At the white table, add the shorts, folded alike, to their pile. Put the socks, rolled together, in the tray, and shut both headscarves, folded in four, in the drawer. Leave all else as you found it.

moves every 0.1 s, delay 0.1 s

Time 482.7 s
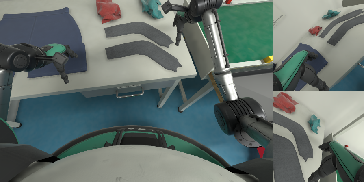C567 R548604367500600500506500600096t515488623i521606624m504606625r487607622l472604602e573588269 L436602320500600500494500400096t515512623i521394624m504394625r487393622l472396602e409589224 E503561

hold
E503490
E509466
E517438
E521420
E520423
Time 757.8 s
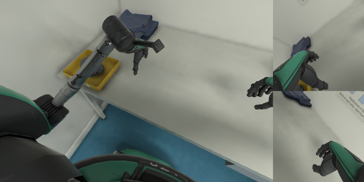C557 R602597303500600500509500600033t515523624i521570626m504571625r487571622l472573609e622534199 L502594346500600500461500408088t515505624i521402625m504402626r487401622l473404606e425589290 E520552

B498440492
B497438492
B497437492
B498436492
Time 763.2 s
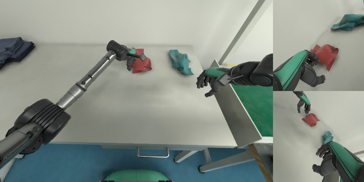C551 R572598331500600500474500597033t515523624i521570626m504571625r487571622l472573609e629536241 L494615389500599516467515407045t515483624i521423625m504423625r487422622l472420610e440578287 E500546

hold
hold
hold
L500500500
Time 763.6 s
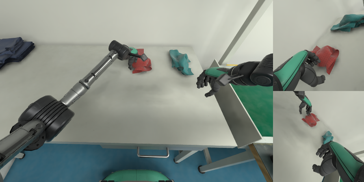C551 R572598331500600500474500597033t515523624i521570626m504571625r487571622l472573609e629536241 L495616391500599517466516407045t515483624i521423625m504423625r487422622l472420610e443576289 E500546

L501501500500498500500t500495500i500505500m500505500r500506500l500504500
L501502500499495499500l500510500
L501504499498491498500i500505500m500505500r500506500
L501506499498488498500t500497500i500505500m500505500r500506500l500503500
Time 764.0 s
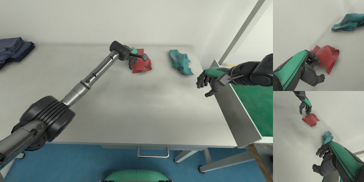C551 R572598331500600500474500597033t515523624i521570626m504571625r487571622l472573609e629536241 L495617391500599516470515406037t515479624i521427625m504427625r487427622l472427610e444576289 E500546

L503508498497485498500t500497500i500505500m500505500l500501500
L502508498497484498500t500497500
L503508499497484498500t500496500
L502508499497484498500t500494499i500503499m500502499
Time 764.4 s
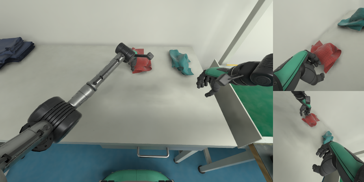C551 R572598331500600500474500597033t515523624i521570626m504571625r487571622l472573609e629536241 L496620390500599512491512401028t515476624i521433625m504432625r487432622l472429610e448577288 E500546

L502509499497486499500t500499500i500500501m500501500
L501510499498490499500t500497500i500502500m500501500e508495503
L501513500499494499500t500501501i500499501m500499501e503495503
L501514501e500494504
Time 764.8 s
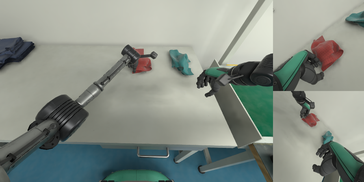C551 R572598331500600500474500597033t515523624i521570626m504571625r487571622l472573609e629536241 L497624390500600509508509401023t515472624i521434626m504433625r487432622l472430610e453575289 E500546

L501514501i500499500e500495504
L500510501e499496503
L500507500e499498502
hold
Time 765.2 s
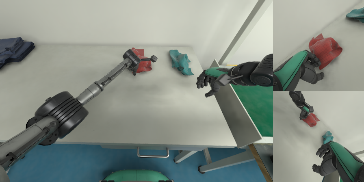C551 R572598331500600500474500597033t515523624i521570626m504571625r487571622l472573609e629536241 L497629390500600509509508401025t515473625i521433626m504432626r487432622l472430610e453573290 E500546

hold
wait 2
Lt500496500i500503500m500504500r500504500l500503500
L500500500t500494500i500506500m500506500r500506500l500505500
Lm500506500r500506500l500506500
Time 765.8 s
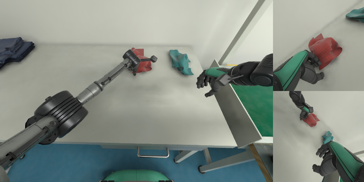C551 R572598331500600500474500597033t515523624i521570626m504571625r487571622l472573609e629536241 L497630390500600509509509401024t515473625i521434626m504433626r487433622l472430610e453573291 E500546

L500500500t500495500i500506500m500506500r500506500l500506500
Lt500495500i500506500m500506500r500506500l500506500
L500500500t500495500i500506500m500506500r500506500l500507500
Lt500495500i500506500m500506500r500506499l501507500
